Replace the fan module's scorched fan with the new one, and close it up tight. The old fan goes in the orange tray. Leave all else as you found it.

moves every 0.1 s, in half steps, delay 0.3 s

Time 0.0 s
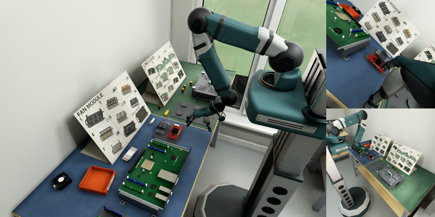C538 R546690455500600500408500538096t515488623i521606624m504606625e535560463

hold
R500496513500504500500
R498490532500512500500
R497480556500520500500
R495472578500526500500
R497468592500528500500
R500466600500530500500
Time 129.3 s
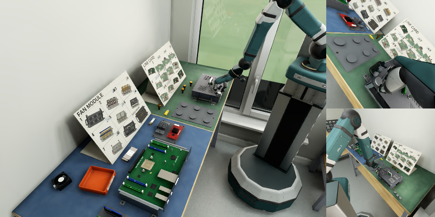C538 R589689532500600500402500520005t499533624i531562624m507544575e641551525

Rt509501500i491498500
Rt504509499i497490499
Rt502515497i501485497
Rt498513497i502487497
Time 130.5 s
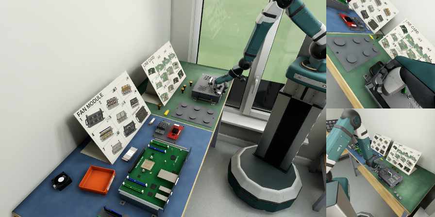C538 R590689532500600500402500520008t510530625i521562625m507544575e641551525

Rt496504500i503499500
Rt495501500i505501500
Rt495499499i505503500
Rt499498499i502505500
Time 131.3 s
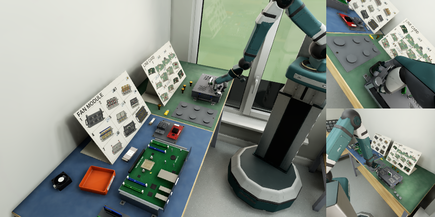C538 R589689532500600500402500520008t501531624i530564625m507544575e641551525

Rt505506499i495494499
Rt502513498i500487498
Rt501514497i502486497
Rt498512497i502488497
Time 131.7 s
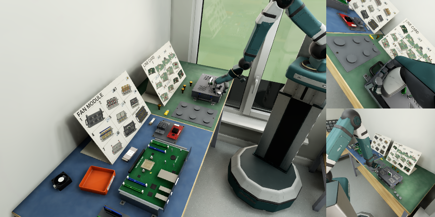C538 R590689532500600500402500520013t516528624i515567625m507544575e641551525

hold
Rt498512497
Rt498512497i503488497
Rt498513497
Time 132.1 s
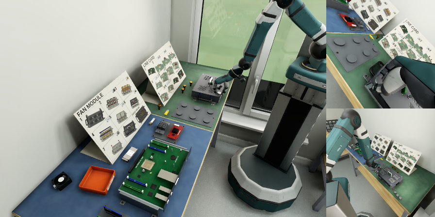C538 R590689532500600500402500520009t515530624i516564625m507544575e641551525

hold
Rt498513496i502488496
hold
hold
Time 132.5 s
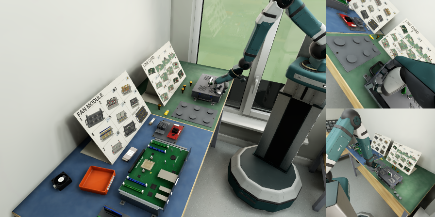C538 R590689532500600500402500520009t512530624i518563625m507544575e641551525

Rt500499500i501503500
Rt501496500i502506500
Rt501496500i501506500
Rt502497500i499504500
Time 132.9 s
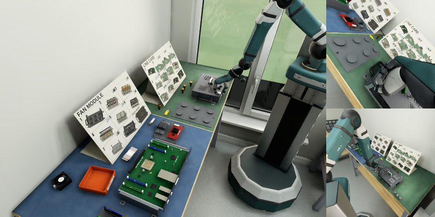C538 R590689532500600500402500520009t510530624i519563625m507544575e641551525

Rt504498500i496502500
Rt506499500i495501500
Rt505501500i496499500
Rt503505499i498495499
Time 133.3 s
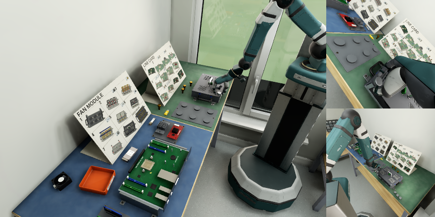C538 R589689532500600500402500520016t512526624i519569625m507544575e641551525

Rt501511498i501489498
Rt501515497i502485497
Rt497512498
hold
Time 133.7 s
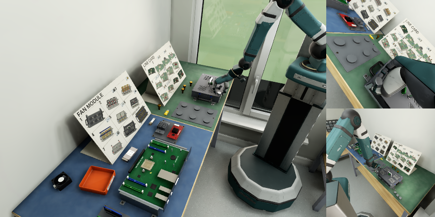C538 R590689532500600500402500520011t517529624i515566624m507544575e641551525

hold
Rt499512497
hold
hold
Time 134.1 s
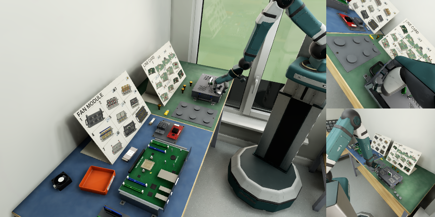C538 R590689532500600500402500520009t514530624i516564625m507544575e641551525

Ri502488497
hold
hold
Rt503511497i501490497
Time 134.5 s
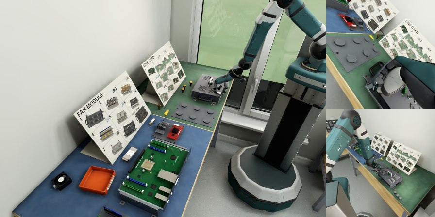C538 R590689532500600500402500520009t514530624i516564625m507544575e641551525

Rt502504499i500497499
Rt502497500i500504500
Rt501495500i500505500
hold
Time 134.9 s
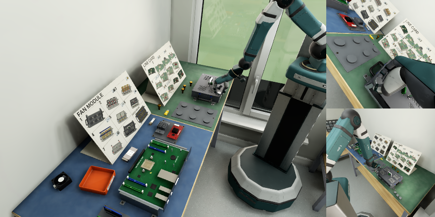C538 R590689532500600500402500520010t515529624i516564625m507544575e641551525

hold
hold
hold
hold
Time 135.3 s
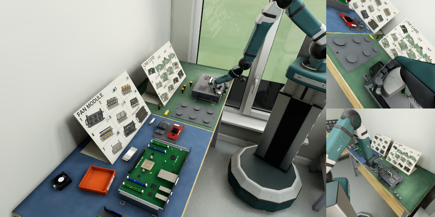C538 R590689532500600500402500520017t515525624i516569625m506544575e641551525

Ri499500500m499499499
hold
Rt500505500i499497500
hold
Rt500505500i500497500
Rt500504500i500496500
Rt500499500
Rt500501500i500501500
Rt500505499i501497499m500500499
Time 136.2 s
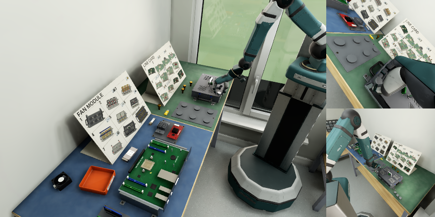C538 R590689532500600500402500520011t516529625i515566625m506543574e641551525

Rt500510497i501493498m500500497
Rt500511497i501490498
R500498500t501510497i501491498m500500497
R500496500m500500497
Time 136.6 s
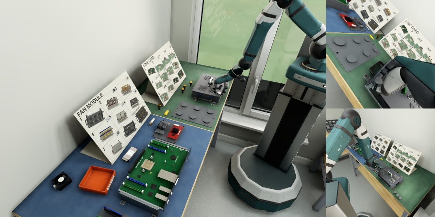C538 R590689532500600500402500520010t515530624i516565625m506543573e641551525

R500496500m500500497
Rm500500497
Rm500500497
hold
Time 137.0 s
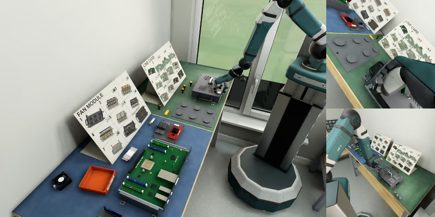C538 R590688532500600500402500520009t515531624i516565625m506543569e642551525

R500496500m500500497
R502478505500502500500
R508460515500504500500
R523466544500512500500m500501498
